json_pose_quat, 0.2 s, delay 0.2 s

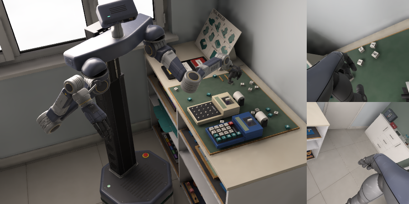R 276 -365 320, 1 0 -100, 100 1 1, 96, tips 15 -12 123, 21 106 124, 4 106 125, -13 107 122, -28 104 102. L 380 577 90, 0 0 -100, -12 -99 0, 21, tips 16 -21 106, 17 -72 107, 6 -44 73, -10 -40 65, -21 -39 59. Base. Camera 1314 -1035 1406, -56 55 -62, 73 68 -7
{"right": {"position": [0.276, -0.365, 0.320], "rotation": [0.001, 0.705, 0.709, 0.003], "gripper": 0.096, "thumb": [0.015, -0.012, 0.123], "index": [0.021, 0.106, 0.124], "middle": [0.004, 0.106, 0.125], "ring": [-0.013, 0.107, 0.122], "little": [-0.028, 0.104, 0.102]}, "left": {"position": [0.380, 0.577, 0.090], "rotation": [0.001, 0.998, -0.060, 0.002], "gripper": 0.021, "thumb": [0.016, -0.021, 0.106], "index": [0.017, -0.072, 0.107], "middle": [0.006, -0.044, 0.073], "ring": [-0.010, -0.040, 0.065], "little": [-0.021, -0.039, 0.059]}, "base": [0.000, 0.000, 0.000]}

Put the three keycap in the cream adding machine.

{"left": {"position": [0.335, 0.622, 0.052], "rotation": [0.002, 1.000, 0.029, 0.002], "gripper": 0.014, "thumb": [0.017, -0.024, 0.106], "index": [0.017, -0.068, 0.107], "middle": [0.006, -0.044, 0.074], "ring": [-0.010, -0.041, 0.065], "little": [-0.021, -0.039, 0.058]}}
